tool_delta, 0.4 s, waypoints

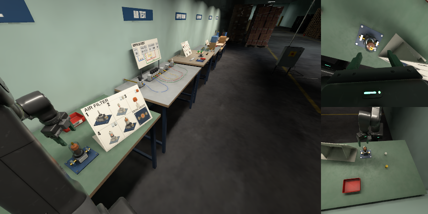R -461 478 415, 2 99 14, 0 -14 99, 76. Base. Camera 677, 0 58 81, 100 0 0

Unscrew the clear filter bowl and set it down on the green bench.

R504500508517498557500 B500500500
